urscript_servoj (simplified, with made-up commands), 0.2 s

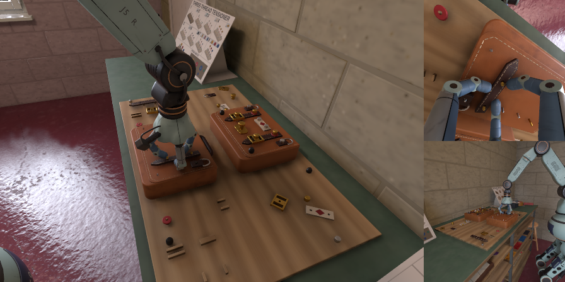R joints 0 23 113 6 35 -76, 438 14 68, 2 6 -100, 33 94 6, 33, tips 0 -14 133, 24 17 133, -24 17 133. Torso joints 279. Base. Camera 196 -385 503, 52 58 -63, 76 -65 3
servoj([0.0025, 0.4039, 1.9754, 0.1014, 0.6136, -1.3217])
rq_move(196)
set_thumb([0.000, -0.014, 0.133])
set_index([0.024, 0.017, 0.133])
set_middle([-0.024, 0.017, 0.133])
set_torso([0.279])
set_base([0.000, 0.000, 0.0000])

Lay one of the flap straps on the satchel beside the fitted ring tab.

servoj([0.0030, 0.4078, 1.9761, 0.1020, 0.6086, -1.3230])
rq_move(223)
set_thumb([0.000, -0.012, 0.133])
set_index([0.024, 0.013, 0.132])
set_middle([-0.024, 0.013, 0.132])
